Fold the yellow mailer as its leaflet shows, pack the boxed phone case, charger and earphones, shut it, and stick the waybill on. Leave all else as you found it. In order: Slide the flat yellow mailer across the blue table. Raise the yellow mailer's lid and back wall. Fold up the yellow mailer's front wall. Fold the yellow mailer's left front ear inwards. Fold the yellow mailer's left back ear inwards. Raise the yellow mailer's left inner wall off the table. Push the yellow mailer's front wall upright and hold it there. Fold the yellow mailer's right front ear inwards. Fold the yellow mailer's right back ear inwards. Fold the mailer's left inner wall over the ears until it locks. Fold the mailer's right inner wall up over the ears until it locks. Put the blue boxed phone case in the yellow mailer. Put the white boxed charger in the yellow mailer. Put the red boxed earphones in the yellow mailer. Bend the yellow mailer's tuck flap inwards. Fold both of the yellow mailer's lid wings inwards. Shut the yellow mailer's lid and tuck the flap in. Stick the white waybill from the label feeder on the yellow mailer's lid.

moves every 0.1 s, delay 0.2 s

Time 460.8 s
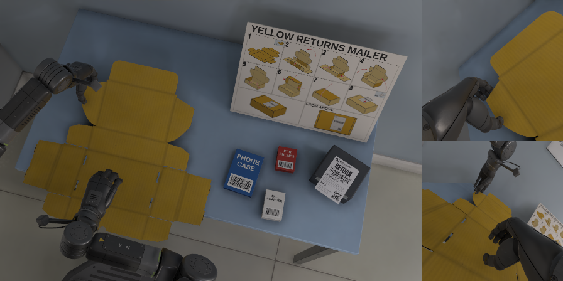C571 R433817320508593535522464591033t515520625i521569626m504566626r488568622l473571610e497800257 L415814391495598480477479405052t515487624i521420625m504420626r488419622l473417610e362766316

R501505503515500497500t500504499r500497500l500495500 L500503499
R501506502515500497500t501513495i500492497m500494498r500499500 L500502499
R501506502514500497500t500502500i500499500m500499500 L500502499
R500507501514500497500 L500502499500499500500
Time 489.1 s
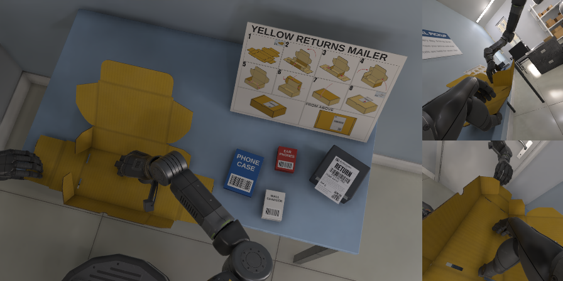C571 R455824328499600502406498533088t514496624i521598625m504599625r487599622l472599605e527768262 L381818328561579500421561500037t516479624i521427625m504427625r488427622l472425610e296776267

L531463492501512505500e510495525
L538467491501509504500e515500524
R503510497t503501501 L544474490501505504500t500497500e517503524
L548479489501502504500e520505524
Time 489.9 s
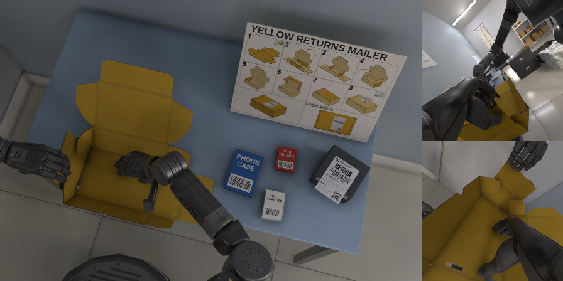C571 R455824328499600502406498533088t515496625i521598625m504598625r487599622l472599605e527768263 L409793320548587489415549521037t515480625i521427625m504427625r488427622l472425610e306773288

L529516493501500504500
L518514496
L510510498500499501500
Lt500501500
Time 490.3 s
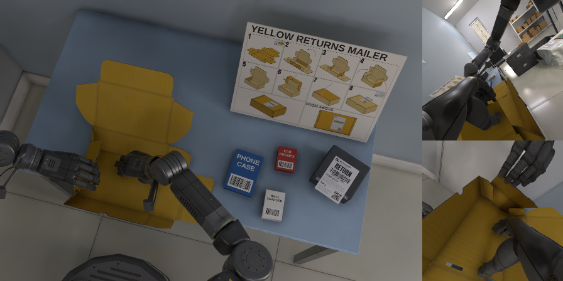C571 R455824328499600502406498533088t515496625i521598625m504599625r487599622l472599605e527768263 L426798316542590490413543522035t515477624i521427625m504427625r488427622l472425610e317777295

Rt503499499 L501501500500500500500t500502500
Rm499498501 Lt501502501
Lt501503501
Rm498498502 Lt501504501i500499500m500499500r500499500l500498500
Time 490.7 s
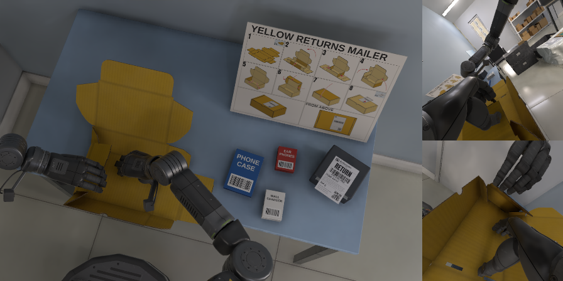C571 R455824328499600502406498533088t515495625i521598625m504599625r487599622l472599605e527768263 L428800315541591490412542522034t515477624i521427625m504427625r488427622l472425610e319778296

L493492502500500499500t501511500i500493500m500493500r500493500l500493500
L484479504499500497500t501519500i500488500m500487500r500488500l500488500
L475478506499500496500t501526499i500483500m500483500r500485500l501488499
L470487507499500496500t501528497i500482500m500482500r500482500l501487497
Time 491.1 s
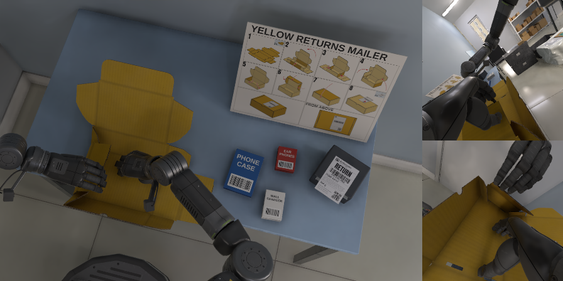C571 R455824328499600502405498533089t515495624i521598625m504599625r487599622l472599605e527768262 L427799315541591490412542522039t515480624i521426625m504426625r488425622l472423610e319777296

L468495508499500496500t501525496i500486500m500486500r500486500l500490497
L467497509499500496500i500492500r500491500
Rt502500501 L468500508499500496500t499499501l499495498
L470504508499500497500t499489503e484493486
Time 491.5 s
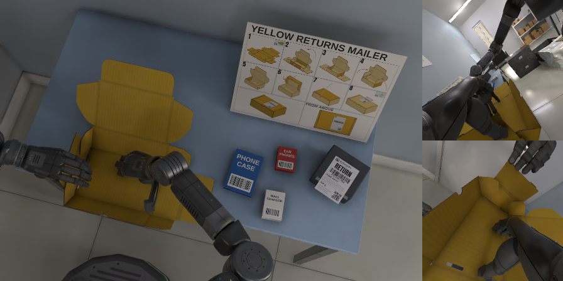C571 R455824328498600502405498533089t515495624i521598625m504599626r487599622l472599605e528768262 L416792318547588489415548521092t516512622i521405625m504405625r488405622l473406607e310774291

Rm499498501 L472507508499500497500t499488503l500498499e486493487
L472508508499500497500t499492502
Rt502500500 L484504501497495500500
Rm500498501 L501498492495489503500
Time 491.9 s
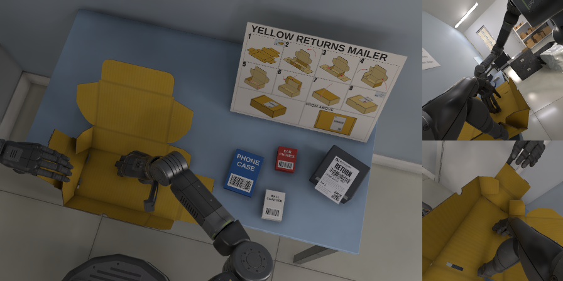C571 R455824328498600502406498533089t515495625i521598625m504598626r487599622l472599605e528768262 L402794322551585488417553520091t515508624i521402625m504402625r488402622l472403606e303772284

Rt502501500 L513497486494485505500t500499500
L518500486494484505500
L519502487495484505500
L519504488495483505500
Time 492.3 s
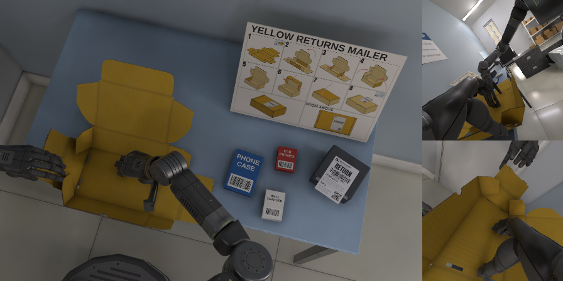C571 R455824328499600502406498533089t515495625i521598625m504598625r487599622l472599605e527768262 L400794319551586490414551506088t515505625i521402625m504402625r488402622l472402606e297768279

L519505488494483505500
L519504488494484505500
Rt501501500 L519505487494484505500
Rm499498501 L519505488494484505500
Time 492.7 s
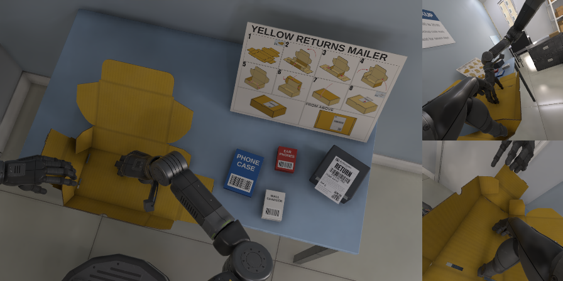C571 R455824328499600502406498533089t516495624i521598625m504599625r487599622l472599605e527768262 L408796314546589495412544481088t515505624i521402625m504402625r488402622l472402606e296764279

L519506489494483505500
L519506491495483505500
L514513495495485505500
L507524500495489506500
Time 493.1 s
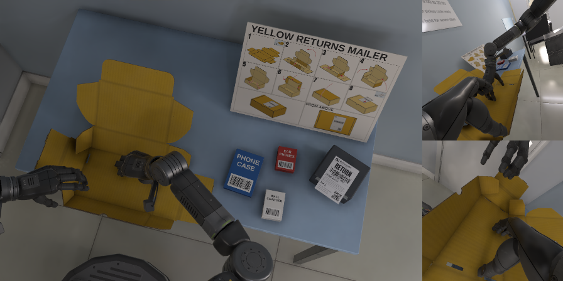C571 R455824328499600502406498533089t515495624i521598625m504599625r487599622l472599605e527768262 L415799309540592497417535457088t515505624i521402625m504402625r488402622l472402606e300770282

L503532502495492507500e512517498
Rm500497501 L502534503495493507500e511515499
L502526506493495508500
L504516510491498511500
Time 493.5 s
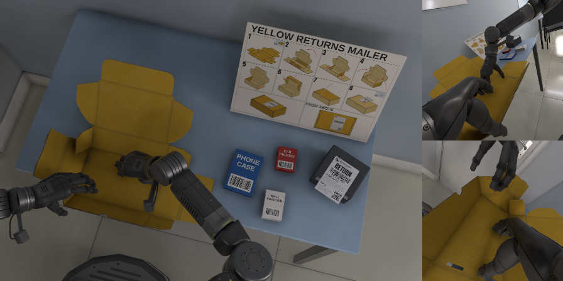C571 R455824328499600502406498533089t515495624i521598625m504599625r487599622l472599605e527768262 L419806307533594497423526442088t515505624i521402625m504402625r488402622l472402606e308781281

L506508514490500513500
L506507514490500513500
L505506511490500512500
L504506510491500510500
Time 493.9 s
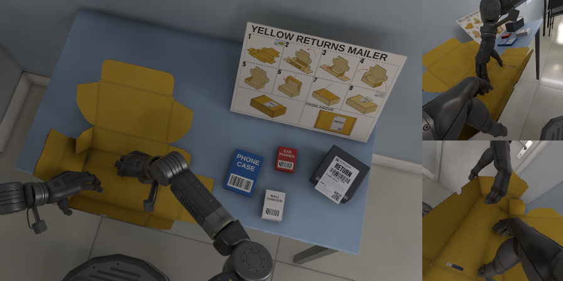C571 R455824328499600502406498533089t515495624i521598625m504599625r487599622l472599605e527768262 L419816311518597486424505436088t515505624i521402625m504402625r488402622l472402606e316784288

L504507510492500509500t498496501
Rt501502500 L503508510493500509500t497494501
Rt501502501 L503510508495500507500t496490502
Rm500496502 L502513506496500504500t495487503
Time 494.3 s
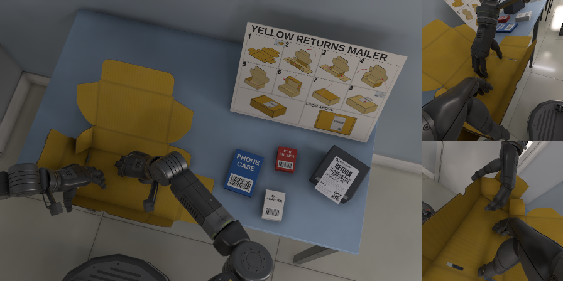C571 R455824328499600502406498533089t515495624i521598625m504599625r487599622l472599605e527768263 L421818314502596473425484436095t518512623i521402625m504402625r488402622l472402606e325783296

R502503498 L501513505498500502500t494487503
R502494498 Lt496490502r500498500
R502491499 Lm499497500
Rt500499499m501499499 Lm499496500r498495499
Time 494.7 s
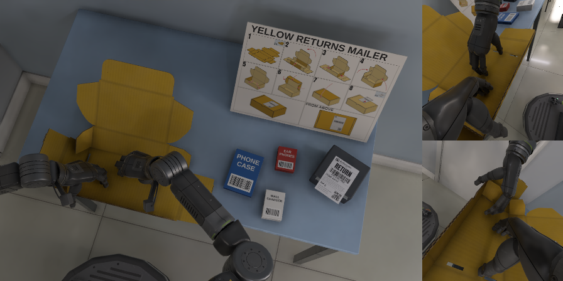C571 R455824328499600502406499533088t515496625i521598625m504599625r487599622l472599605e528768262 L421821316496594467426475437088t515506624i521402625m504403625r488403622l472402606e330783299

R500498500t499498499m500502498 Lt500497500m499495500r498494499
Lt500499500m499494500r498493499
Rm500503500 Lt501500500r498492499
Lt501502500m498493500
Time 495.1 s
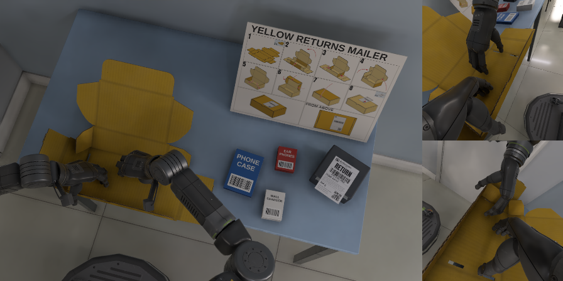C571 R456822327500600500406500533086t516496625i521598625m504596626r487599622l472599605e528767263 L421821316496595468426476437082t513500625i521402625m505405625r488405622l472402606e330783299

Rm500501500 Lt501502500r497491499
R500500501 Lt501502500m498492501
Lt501502500r498491499
Lm499492501r498491499
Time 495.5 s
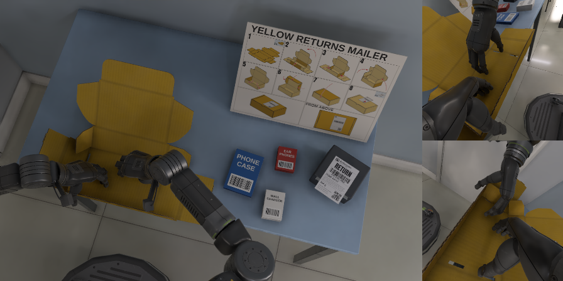C571 R456822327500600500406500533089t515495624i521598625m504599626r487599622l472599605e528767263 L421821316496595468426476437084t514502625i521402625m504404625r488404621l472402606e330783299

Lt500501500
Lm499491500
R503500500500501501500t500505500i500495500m500496500r500497500l500497501
R514498497500505501500t500510500i500490500m500490500r500492500l500492503 Lm498490500
R525495494500508502500t500513500i500488500m500488500r500489500l500489504e519493480
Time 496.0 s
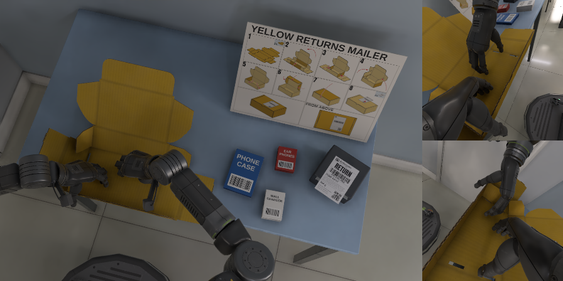C571 R456822327500600500406500533089t515495624i521598625m504599625r487599622l472599605e528767263 L421821316496595469426476437087t515505625i521402625m504403625r487400621l472402606e330783298

R529494492501510502500t500512500i500488500m500488500r500489500l500488502e522491476 Lt500500499r499494500
R529494492501511502500t500512500i500488500m500488500r500489500l500490500 Lm498490499
R530496493500515501500t500512500i500488500m500488500r500489500 Lm498489499r499495500
R531496494500518501500t500510500i500494500m500489500r500488500l500494499 Lm499491499
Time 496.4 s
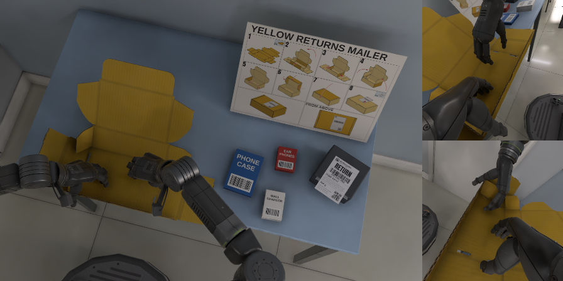C571 R464820325498600501410498543064t515507624i521586625m504587625r487588622l473585610e534765256 L421821316496595469426476437087t515505625i521402625m504403626r487400621l472402606e329783298

R530497491500519500500t500506500i500497500m500499500r500493500l500497500 L498508499t499500500r499498499
R529497489500520500500t500498500m500499500r500499500l500501500 Lm499493500r499499500
R527497486500520500500t500502500i500497500m500498500r500498499l500499500 Lr499500500
R523497482499519500500t501511498i500494499m500495499 Lm500494500r500501500
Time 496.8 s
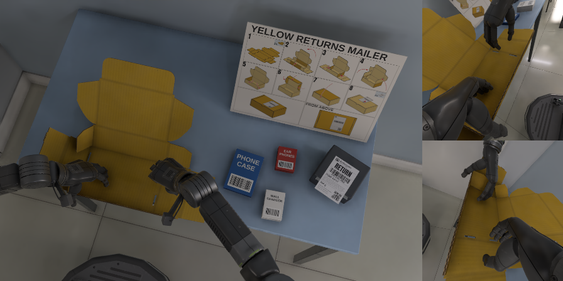C571 R477819321497600502423496563041t515519624i521576625m504574625r488575622l473576609e542762244 L421821316496595469426477437090t515505624i521402625m503399625r487397622l472402606e329783299

R518497477499519500500t499500500i501500500m500499500r500499500l500501500 Lt499499501r500501500
R512498473500520500500t500504500i500498500m500499500r500499500l500499500 Lm500495500r500502500
R505499471500520500500t499496501i500501501 Lt499498501r500502500
R498499470499520500500 Lm500495501r500503500
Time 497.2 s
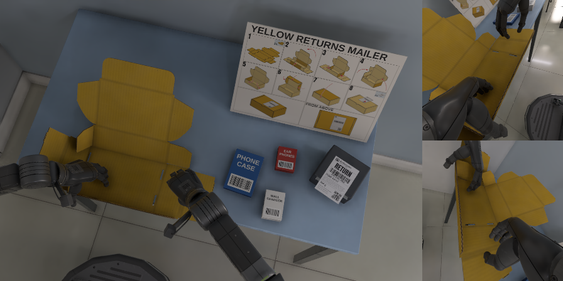C571 R487817313498600503444497583032t516525624i521572625m504572625r488573621l473576609e547758230 L422821316496595469426477437090t515506624i521402625m504400625r487398621l472402606e329783298

R491500471499520500500t500498500 Lt499496501m500496501r500503501
R489499476500517500500
R493499488500510500500 Lm500497501
R498500497 Lt499496500
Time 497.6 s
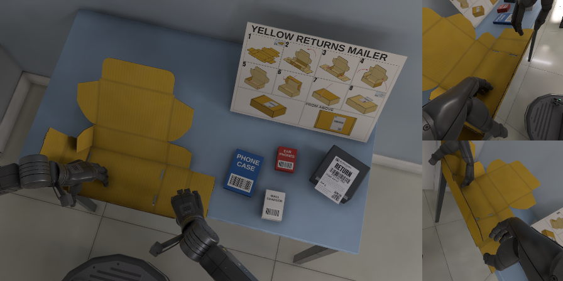C571 R487817300499600503471497596036t515521624i521573626m504572625r488573621l473575609e549757220 L421821316496595469426476437091t515507624i521402625m504399625r487400621l472402606e329783299

Lt500498500
Lt500495501i500502501m500501501r500505500l500503501
Lt500494502i500504501m500502501r500505500
Lt500496501i500503500
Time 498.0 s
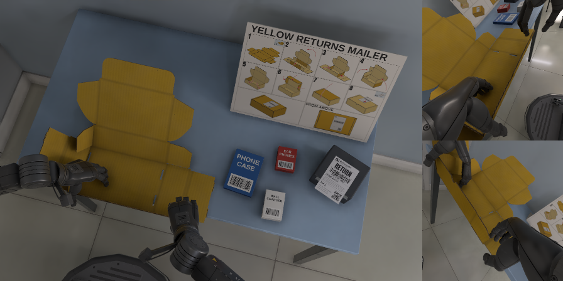C571 R485817297499600504479496598036t515521624i521573626m504572625r488573621l473575609e549758219 L421821316496595469426477437089t515505624i521402625m504400625r487401622l472402606e329783299

hold
Lt500496501i500501500m500502501
R494499503 Lt500498500i500499500
R477500509 Li500501500r500502500l499498499
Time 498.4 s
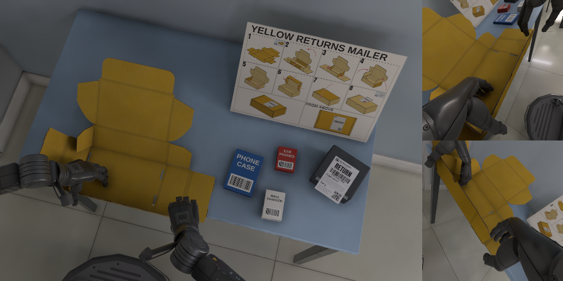C571 R485817297499600503479496598036t515521624i521573626m504572625r488573621l473575609e549758219 L422821316496595469426477437084t515502625i521405626m504401625r487406622l473409608e329783299

R468500516500499500500e487523534 Lt500499500i501500500
R479499521e490514529 Lt499501500
R496497524500502500500 Li500499500
R501495529499506503500
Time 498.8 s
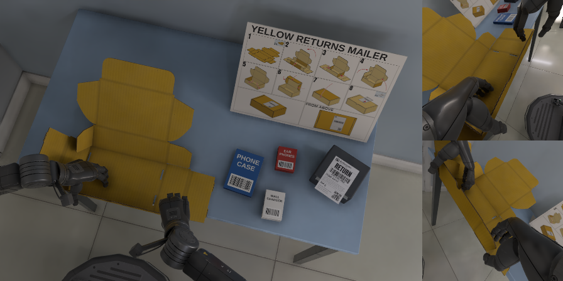C571 R478817300499600503479496598036t515521624i521573626m504572625r488573621l473575609e546764227 L422821317496595469426477437082t516501625i521406626m504401625r487407622l473410609e329783299

R498494534499509505500 Lt499500500
R488494534500511505500
R479495529500511505500t500503500 Li500499500
R471499520500510505500
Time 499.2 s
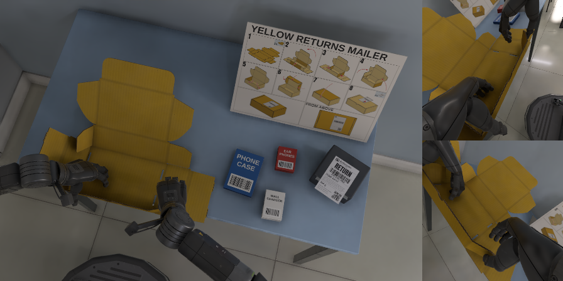C571 R477816312495600502486497599038t515519624i521573626m504572625r488573621l473575609e543767236 L422821317496595469426477437085t515503625i521405626m504401624r488408622l473410609e330783298

R468503511500509504500
R466506500t501503500e479517519
R469506493t502502500e483513514
R478504492e489509508
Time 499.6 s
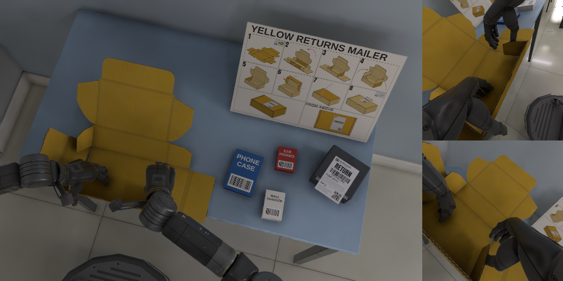C571 R466815321489599503501497600037t514521624i521573626m504572625r488573621l473575609e534774247 L422821317496595469426477437086t515504625i521404626m505401624r488408622l473410609e330783298

R489502494 Li500501500
R496500497
R503499500
R517496507t501499500
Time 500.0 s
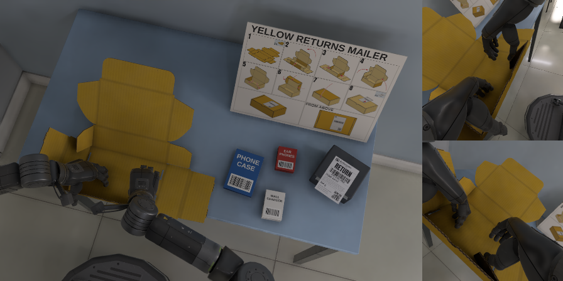C571 R456817319488599504502497600035t515523624i521573626m504572625r488573621l473575609e529778251 L422821317496595469426477437086t515504625i521404626m505401624r488408622l473410609e330783298

R531493510500499500500
R538492503500496498500t501498500 Li500499500
R541495494500494497500t500499500 Lm499501501
R545500490500498499500t499499500
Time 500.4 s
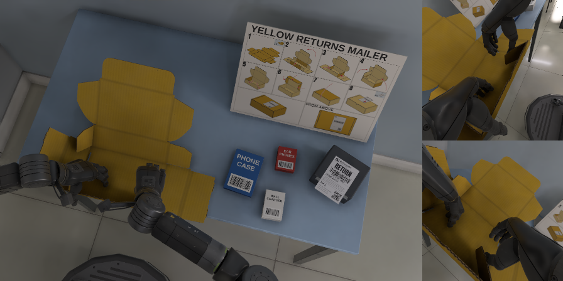C571 R463816321488599503502497600035t516522624i521573626m504572625r488573621l473575609e533775249 L422821317496595469426477437085t515504625i521405626m505401624r488408622l473410609e330783298

R550504494500502502500e523478465
R550505508500504503500e516481475
R545506525500505503500e507489492
R535506539500505503500
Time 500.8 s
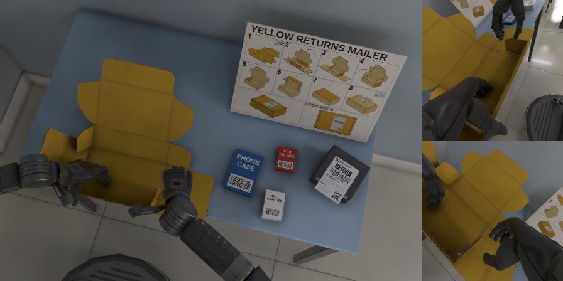C571 R482816318489599503498497600036t515521624i521573626m504572625r488573621l473575609e543767236 L422821316496595469426477437086t515504625i521404626m504401624r488408622l473410609e330783298

R520507545500505503500
R496509542501505503500
R479508531501504502500
R480499511
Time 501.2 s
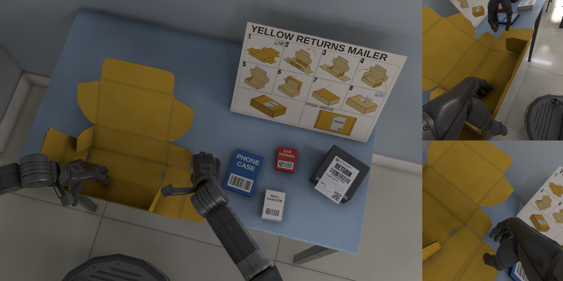C571 R497819332485599504505497600036t515521624i521573626m504572625r488573621l473575609e543765238 L422821316496595469426476437086t515504625i521404626m504401624r488408622l473410609e329783298

R484488492500501499500 Lt500499500
R483480480500500497500
R476477477500499494500i502499499
R466479481499499492500
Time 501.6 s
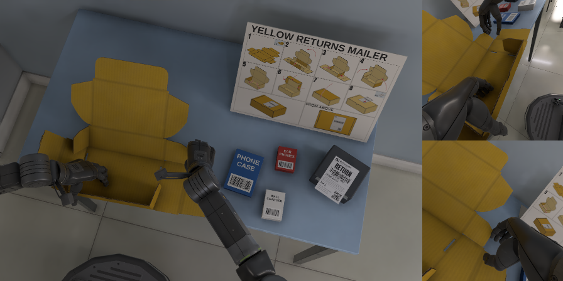C571 R492819338484599505510497599036t515521624i520573626m504572625r488573621l473575609e539769244 L422821317496595469426476437085t515504625i521404626m503404624r488408622l473410609e330783299

R459485488498500491500e487502525
R456493495498499491500i502501500e479505533
R458500504499499493500i502501501e475509533 Lt499500500
R463508511e472512530
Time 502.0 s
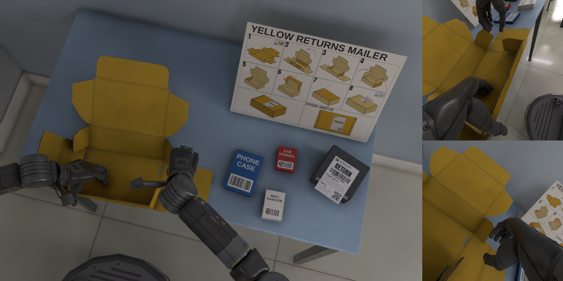C571 R481810331494600505510496599036t515521624i521571625m504572625r488573621l473575609e537768249 L421821317496595469426476437085t516504625i521404626m503404624r488408622l473409609e330783298

R470512514e475511524
R482510511
R491505506500500500500i499501500
R497502503
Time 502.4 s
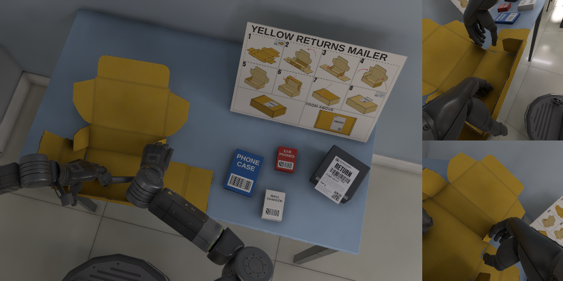C571 R466813335500600503510497599036t515521624i522572625m504572625r488573621l473575609e526772261 L421821317496595469426476437085t516504625i521404626m503404624r488408622l473409609e330783299

R503498498
R515490489
R526484483
R536488485500500503500
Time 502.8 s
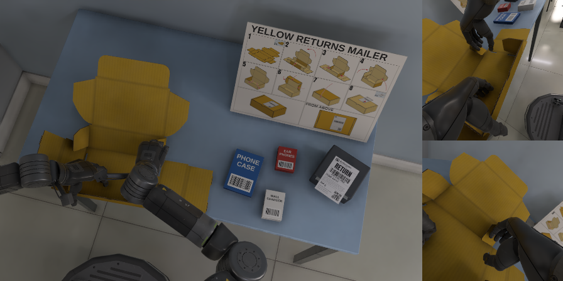C571 R464814337500600503509497599036t515521624i521572625m504572625r488573621l473575609e525773262 L421821317496595469426476437085t516504625i521404626m503404624r488408622l473409609e330783299

R536495490500500504500
R523498495500500503500
hold
hold
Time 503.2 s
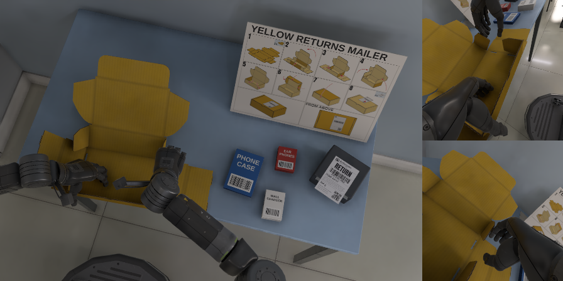C571 R477810331497600504510497599036t515521624i521573625m504572625r488573621l473575609e535769251 L421821317496595469426476437085t516504625i521404626m503404624r488408622l473409608e330783299

hold
hold
hold
R500485500t500496500i500503500m500504500r500504500l500504500
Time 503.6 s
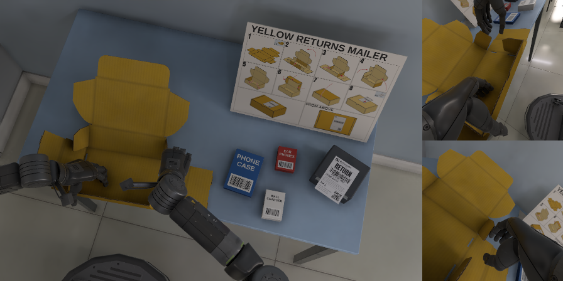C571 R479810331496600504510497599036t515521624i521573625m504572625r488573621l473575609e536768250 L421821317496595469426476437085t516504625i521404626m503404624r488408622l473408608e330783299

R499473500500500501500t500491500i500509500m500510500r500509500l500507500
R496478501502502507500t500485500i500514500m500515500r500514500l500514500e504492499
R493492502504504514500t500483500i500517500m500517500r500517500l500513499e504500491
R491499501504505517500t500481500i499517500m500518500r500518500l500513497
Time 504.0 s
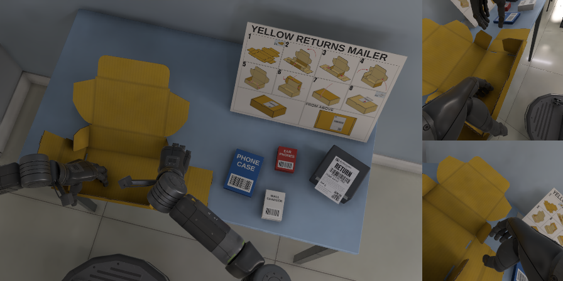C571 R478803331494600504510496599047t515516625i521578626m504578625r487579621l473581610e537766251 L421821317496595469426476437085t516504625i521404626m503404624r488408622l473408608e330783299

R491501501504505517500t500482499i499515500m500518500r500518500l500513494
R490500502505505518500t500486498i500511499m500514500r500511500
R490500502505505518500i500508499r500507500
R490501501504505517500r500504500l499506497
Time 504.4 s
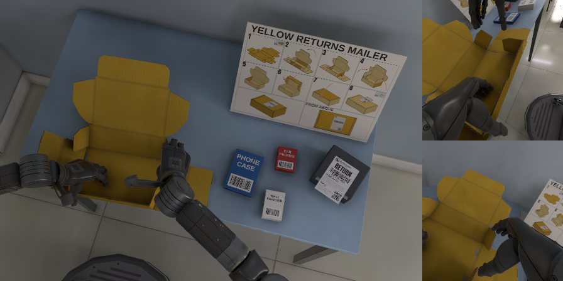C571 R474802332471595512518494598092t515493624i521600626m504601625r487601622l473597606e538768246 L421821317496595469426476437085t516504625i521404626m503404624r488408622l473408608e330783298

R491501501504506517500i500503499l499506497
R490501502505506518500
R490501502505505518500
R490501502504505517500
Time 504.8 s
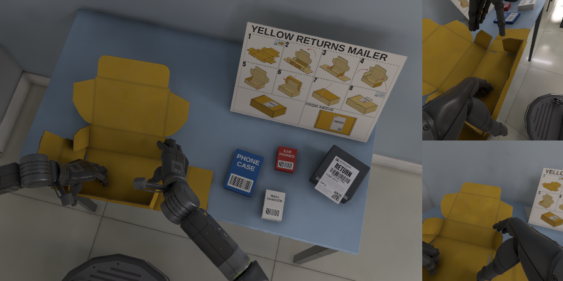C571 R469802333449583521528493596096t515488623i521604625m504606625r487607622l472603603e538773240 L421821317496595469426476437085t516504625i521404626m503404624r488408622l473408608e330783298

R490501502504505517500
R489502502505505518500e492518488
R489502501504505516500e491518488
R493501500502503510500
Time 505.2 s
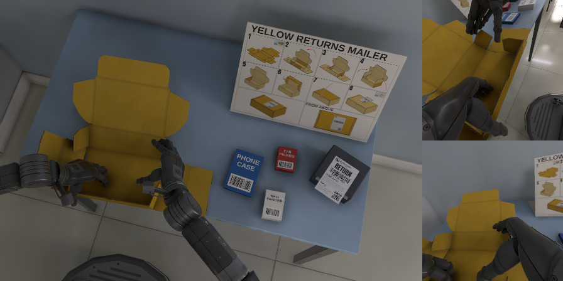C571 R465802334433568530536494593096t515488623i521604625m504606625r487607622l472605602e536780234 L421821317496595469426476437085t516504625i521404626m503404624r488408622l473408608e330783298

hold
hold
R499500501500500500500
hold
R500500500
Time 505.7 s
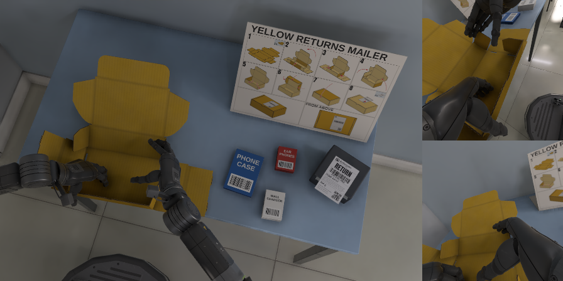C571 R462802334425556535540497591096t515488623i521604625m504606625r487607622l472605602e533785231 L421821317496595469426476437085t516504625i521404626m503404624r488408622l473408608e330783298

Rt500498500i500504499m500501500
Rt500491497i500512495m500506497r500503498
Rt499484491i500518489m500515491r500509495l499505496
Rt501480487i500523484m500517488r500518488l499511491
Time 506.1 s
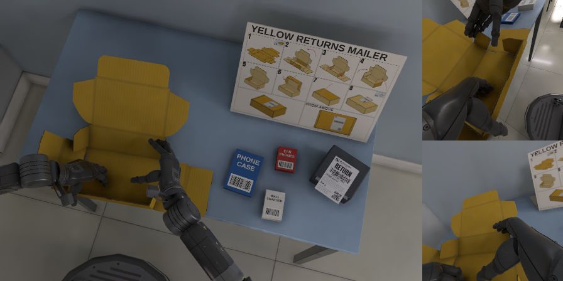C571 R462802334425556535540497591096t515487623i521606624m504606625r487607622l472605602e533785231 L421821317496595469426476437085t516504625i521404626m503404624r488408622l473408608e330783298

Rt501483486i500514488m500517487r500520486l499515488
Rt505490491i500509491r500514489l498516485
Rt500496495m500507494r500508493
hold
